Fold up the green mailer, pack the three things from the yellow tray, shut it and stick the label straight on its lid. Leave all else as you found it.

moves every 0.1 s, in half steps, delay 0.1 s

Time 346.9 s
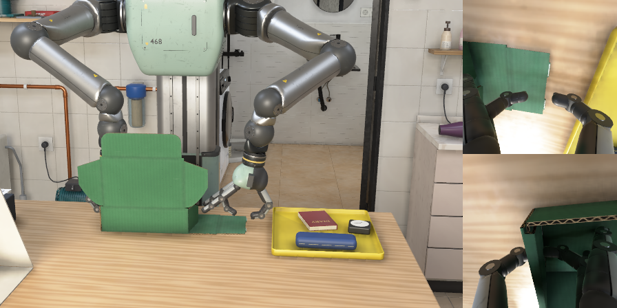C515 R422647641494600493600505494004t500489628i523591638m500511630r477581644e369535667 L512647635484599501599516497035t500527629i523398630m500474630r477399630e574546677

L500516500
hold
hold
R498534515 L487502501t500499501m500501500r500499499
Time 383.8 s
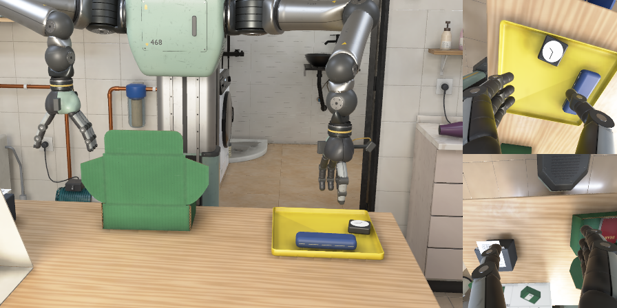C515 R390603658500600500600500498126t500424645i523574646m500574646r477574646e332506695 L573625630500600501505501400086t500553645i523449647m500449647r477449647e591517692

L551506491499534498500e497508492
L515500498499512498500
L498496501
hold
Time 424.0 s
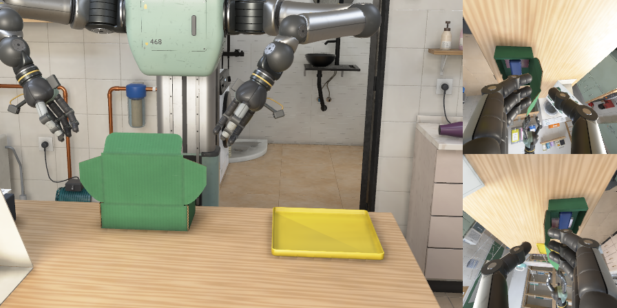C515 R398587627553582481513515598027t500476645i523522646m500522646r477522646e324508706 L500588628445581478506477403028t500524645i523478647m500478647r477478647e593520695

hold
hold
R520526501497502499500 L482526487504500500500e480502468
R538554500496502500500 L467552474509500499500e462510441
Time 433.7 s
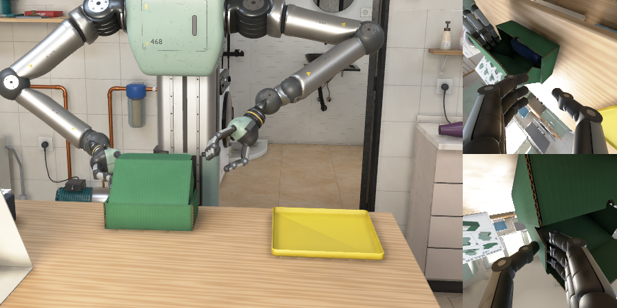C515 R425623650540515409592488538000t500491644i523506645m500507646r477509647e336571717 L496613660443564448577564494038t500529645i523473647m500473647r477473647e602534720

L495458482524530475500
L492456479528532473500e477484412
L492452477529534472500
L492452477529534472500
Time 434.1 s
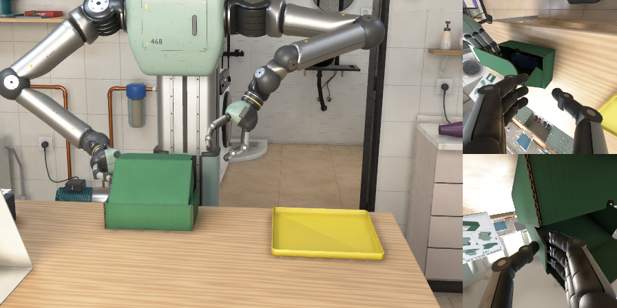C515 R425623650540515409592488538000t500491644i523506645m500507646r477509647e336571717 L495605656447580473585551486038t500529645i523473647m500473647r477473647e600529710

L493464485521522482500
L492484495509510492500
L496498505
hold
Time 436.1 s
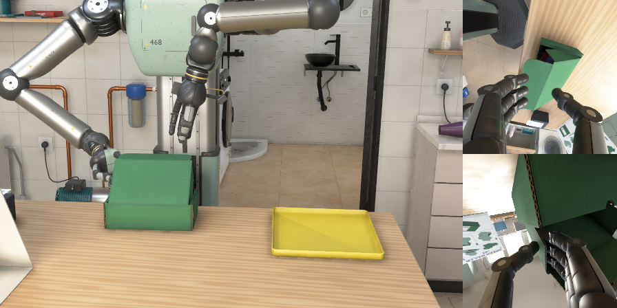C515 R425623650540515409592488538000t500491644i523505645m500507646r477509647e336571717 L469593653475597499513502401038t500529645i523473647m500473647r477473647e559513663

L452516502491528494500e435490473
L444532502496514498500e436510474
L443544503e440526477
L463544505
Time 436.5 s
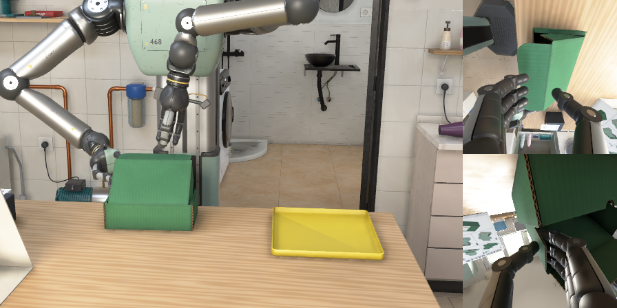C515 R425623650540515409592488538000t500491644i523505645m500507646r477509647e336571717 L458599653479598498495497400038t500529645i523473647m500473647r477473647e545510657

L489534505
L500518504498500501500
L504506502
hold
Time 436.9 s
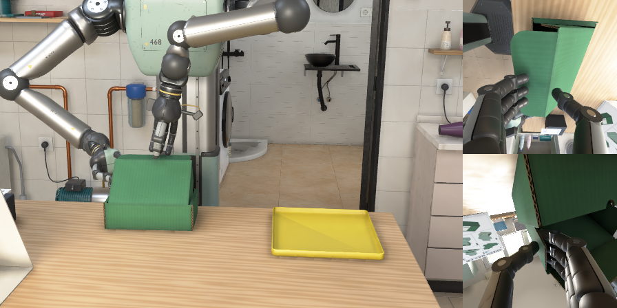C515 R425624650540515409592488538000t500491644i523505645m500507646r477509647e336571717 L454605653479598498495496400038t500529645i523473647m500473647r477473647e540515655

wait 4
L503500501
hold
hold
hold
R500504504498498504500t500504499i500495498m500494498r500496499
R502506506496496505500t500501500i500499500m500499500r500499500
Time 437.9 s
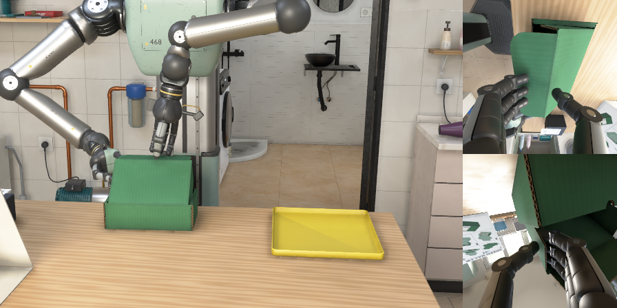C515 R425624650540515409592488538000t500491644i523505645m500507646r477509647e336571717 L455605653479598498496497400038t500529645i523473647m500473647r477473647e540515655

R502506506499494506500t500499500i500501500m500501500r500501500
R502504506499494506500
R503504508497494507500t500499499i500500499m500501499r500501499
R504502510497494507500t500499499i500500499r500502499 L502498503
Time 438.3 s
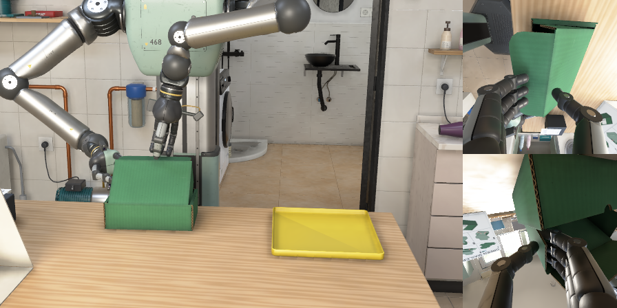C515 R425624651542515410591491541001t500489645i523508646m500509647r477510647e336571717 L455606653479598497496496400038t500529645i523473647m500473647r477473647e540515655

R503498524499496506500t500496499i500504499m500504499r500505500
R503494541498496504500t500491500i500510500m500509500r500508500
R497494559t500486500i500514501m500512500r500510500e488502536
R489492564t500486500i500514502m500513501r500511500e481500555
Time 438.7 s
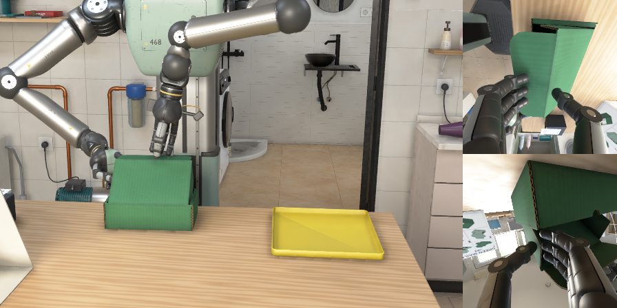C515 R425624655544515412590495544009t500485644i523511645m500512646r477514647e335570719 L455605653479598498496496400038t500529645i523473647m500473647r477473647e540515655

R462492560500500500500i500511501m500511500r500510500e468480561
R438490547502500499500t500494500m500508500r500507500
R445488526510502494500i500504500m500504500
R467488512520504487500
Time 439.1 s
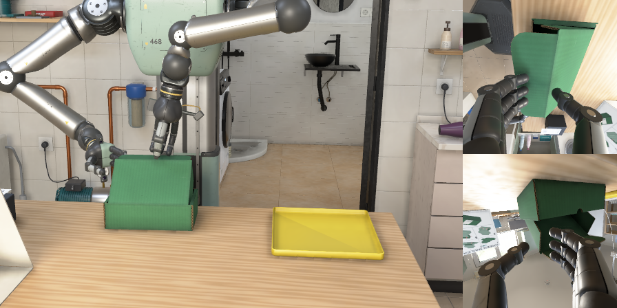C515 R417623668545515412589495544035t500472644i523525646m500525646r477525647e328566731 L455605654479598497496496400038t500529645i523473647m500473647r477473647e540515655

R485490502527506483500
R493490500531508482500
R494490499533508481500
R493490500532506480500
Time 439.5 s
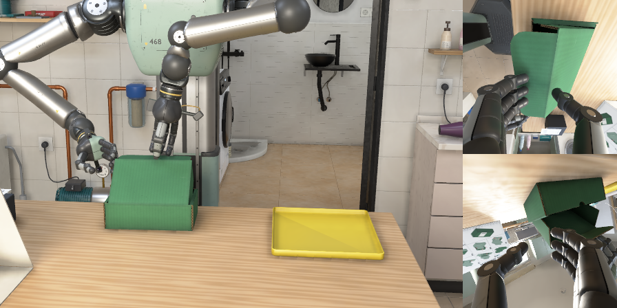C515 R412621669543527414590476538037t500471645i523527646m500527646r477527647e323557734 L455606653479598498496497400038t500529645i523473647m500473647r477473647e540515655

R492490498530506481500
R492490498533506481500
R494490499533506481500
R493490497531506482500
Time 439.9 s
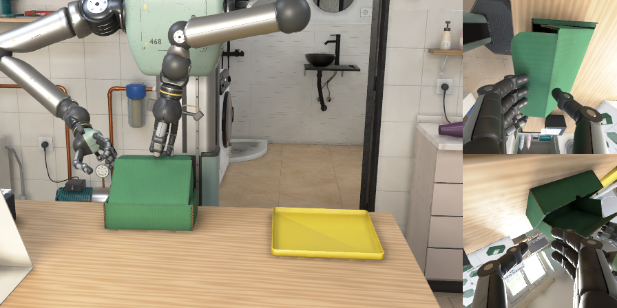C515 R410620668544541420586455525037t500471645i523527646m500527646r477527647e318547737 L455605653479598497496496400038t500529645i523473647m500473647r477473647e540515655

R495490496531506482500
R495492496532508480500
R497492495532508480500
R495492492530508481500
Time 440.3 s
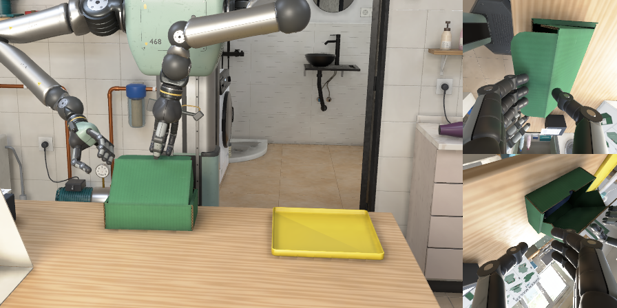C515 R408618667547552429579439508038t500471645i523527646m500527646r477527647e315538740 L455605653479598497496496400038t500529645i523473647m500473647r477473647e540515655

R495494489525512477500
R496494486522518474500 Li500499500
R498496482519522474500
R500498481517522475500
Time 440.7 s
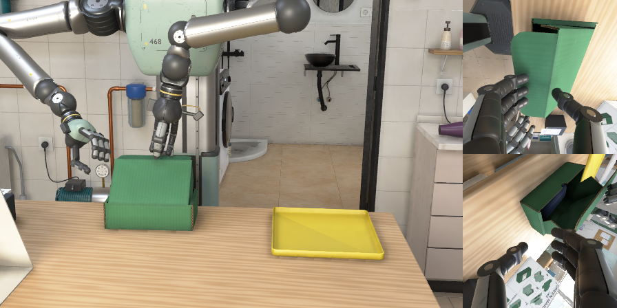C515 R407617664550557435567427487038t500471645i523527646m500527646r477527647e314533741 L455605653479598497496496400038t500529645i523473647m500473647r477473647e540515655

R503500482518520476500
R503498479520520475500
R503498479519522474500
R501500480517522475500
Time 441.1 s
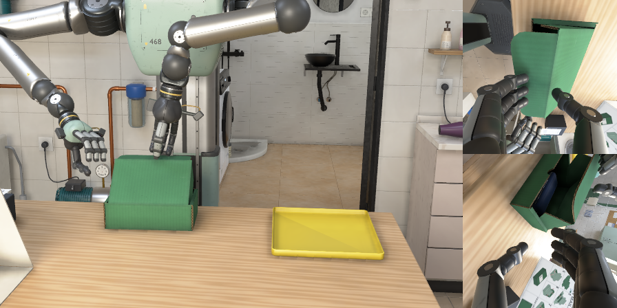C515 R407617660551557435548419467038t500471645i523527646m500527646r477527647e315534739 L455605653479598497496496400038t500529645i523473647m500473647r477473647e540515655

R501500480517522475500
R501500480517520475500
R501500480518520476500
R501498480518522476500e503502482
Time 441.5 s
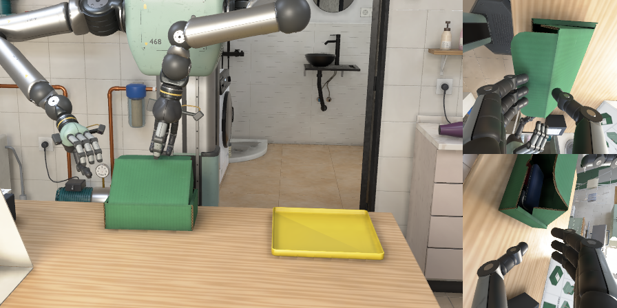C515 R407618655551556435525417450038t500471645i523527646m500527646r477527647e315535736 L455605653479598497496496400038t500529645i523473647m500473647r477473647e540515655

R501498480519522474500
R501500480519522474500
R501500480518520476500
R501498480518520476500
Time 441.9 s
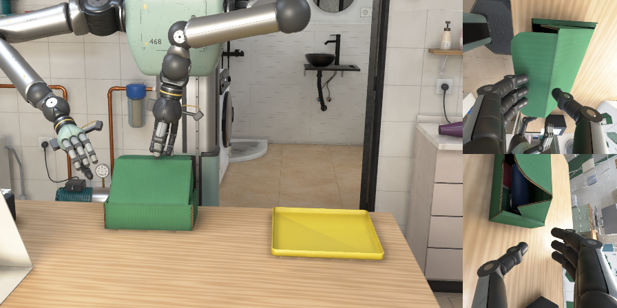C515 R407618650551555434500423436038t500471645i523527646m500527646r477527647e316536733 L455605653479598497496496400038t500529645i523473647m500473647r477473647e540515655

R501498480517522475500 Li500501500
R501500480517522475500
R501500480519520474500
R501500480519520474500
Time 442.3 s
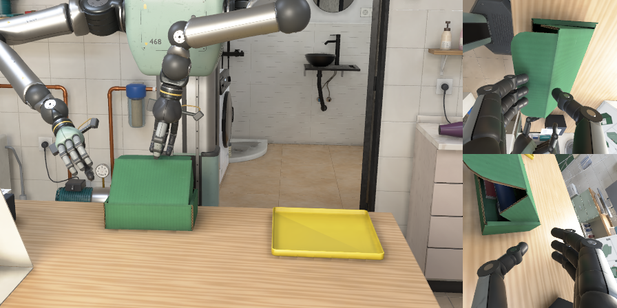C515 R406618645551555434476435428038t500471645i523527646m500527646r477527647e317538731 L455605653479598497496496400038t500529645i523473647m500473647r477473647e540515655

R501500480518522476500
R501498480517520478500
R502498489510512486500
hold
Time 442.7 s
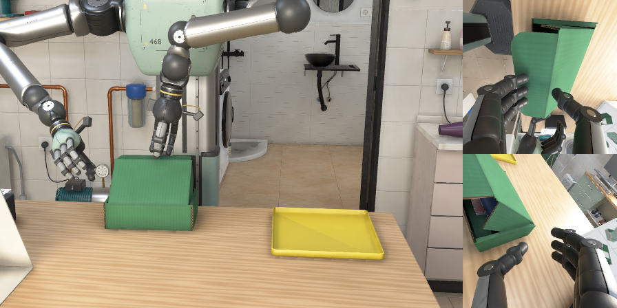C515 R406618640551554433454452425038t500471645i523527646m500527646r477527647e317539728 L455605653479598498496497400038t500529645i523473647m500473647r477473647e540515655

hold
hold
R501498502500500500500
R521510499 Li500499500
R555530493500498500500e522536453
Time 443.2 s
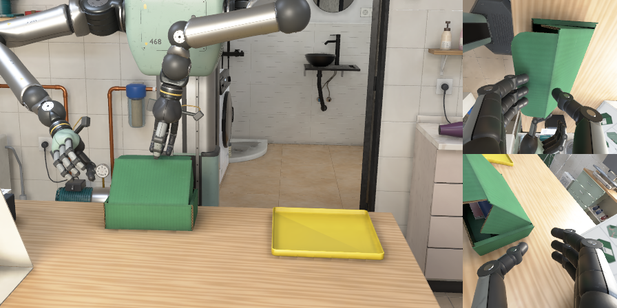C515 R406618640551554433451454425038t500471645i523527646m500527646r477527647e317539728 L455605653479598497496496400038t500529645i523473647m500473647r477473647e540515655

R568540495e530546443
R549536495498498501500
R526532500
R509526504
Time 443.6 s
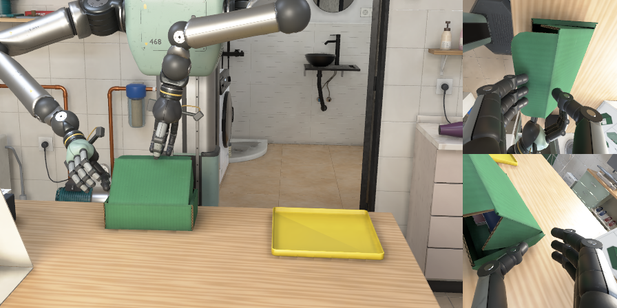C515 R417626638552554434452454425038t500471645i523527646m500527646r477527647e322547719 L455606653479598498496497400038t500529645i523472646m500473647r477473647e540515655

R503522505t500499501 L500504504491500501500
Rt500496502 L500518504477498501500i500501500
Rt500493503 L501528497469496501500
Rt500490503 L501532490468498502500
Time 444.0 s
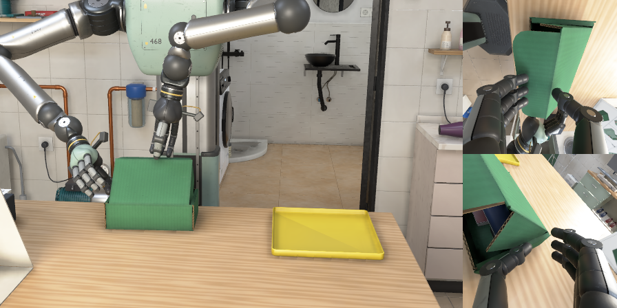C515 R419628639553553434452454425030t500478642i523527646m500527646r477527647e324550718 L455607654479597490496489401038t500529645i523473646m500473647r477473647e539516655

Rt500489504 L500536481477500501500
Rt500487504 L499540477494500502500
Rt500486504 L501544483497500502500
Rt500485504 L502546499481500500500
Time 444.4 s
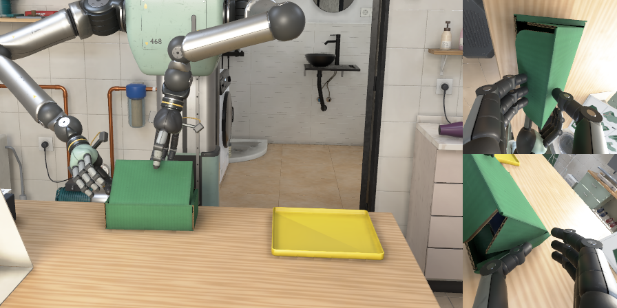C515 R419628639553553434452455425031t500478643i523527646m500527646r477527647e324549718 L454615651479594475497474403038t500529645i523471647m500473647r477473647e537521654

Rt500484504 L501546513477500501500i500504500
Rt500483504 L500542514485500502500t500499501
Rt500482504 L501536509503500501500t500498500i500503500m500502500r500501500e498520501
L500524504523500499500t500495499i500504499m500504499r500503499
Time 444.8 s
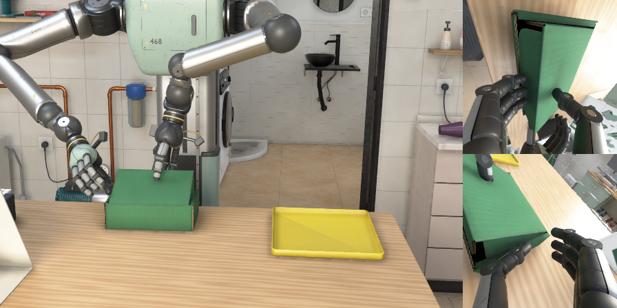C515 R419628638553553434452455425032t500476644i523527646m500527646r477527647e324549718 L455624652478591464497463407040t500529645i523470647m500472647r477473647e534529654

Rt500481503 L501510502535500499500
R498518501t500481503 L502506506538500500500t500495499m500503499
Rt500480503 L502504506531500499500i500501500r500502500
Rt500480503 L502500503t500501501i500500501m500498501r500497501
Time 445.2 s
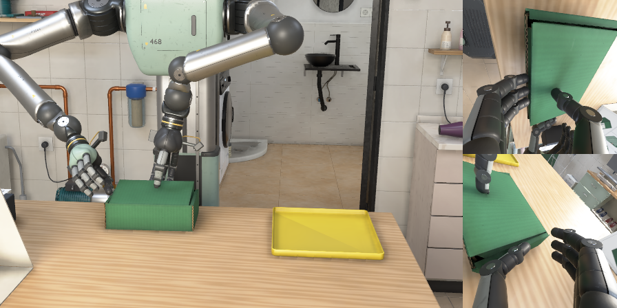C515 R419628638553553434452455425034t500474644i523527646m500527646r477527647e323549718 L454627654479596483497483402035t500527644i523473646m500475646r477476646e537529654

Rt500480503 L502500503506500501500t500502501m500497501
Lt500502501i500499500
Rt500480502 Lt500502501
L502504499509502499500t500503501i500498500m500498500r500498500
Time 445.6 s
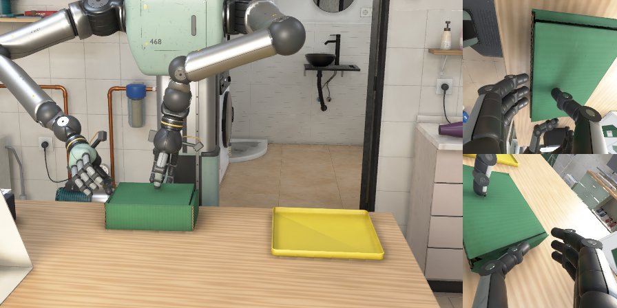C515 R418627638553553434452455425035t500473645i523527646m500527646r477527647e323549718 L454627654479597490498489401037t500528645i523473647m500474647r477474647e538529655

L502508499523502499500t500503500
L502510496532500498500t500503500i500499500
L502510496535500499500
L501508497528500499500
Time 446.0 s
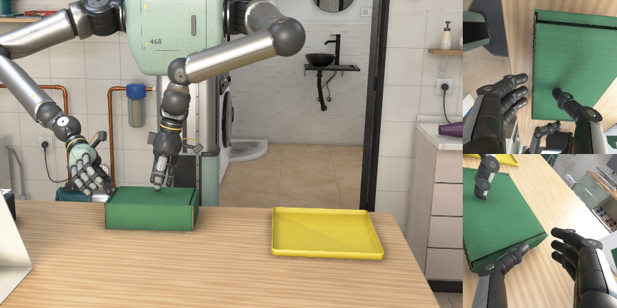C515 R418627638553553434452455425036t500473644i523527646m500527646r477527647e323549718 L455628654480598504497503400041t500530645i523472647m500472647r477472647e537530655

L502504499514500500500
hold
hold
R498486504t500491502i500499500m500499500r500498500 L504474502t500500501i500502500m500502500r500502500
